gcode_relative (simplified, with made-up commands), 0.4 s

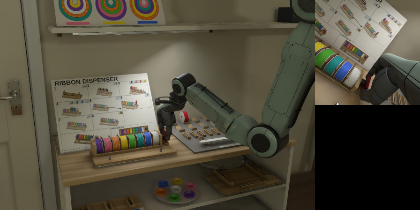R 619 40 59, 1 1 -100, 94 -33 1, 20, tips 20 29 148, 20 83 150, 8 54 76, -13 52 67. Base. Camera -320 851 542, 74 -61 -28, -64 -77 0

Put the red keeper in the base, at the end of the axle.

G91 G1 X-0.3 Y0.0 Z-0.4 A0.0 B0.0 C0.0 S23.7
M100 (thumb) -1.1 -14.7 3.0
M100 (index) -1.6 15.1 3.3
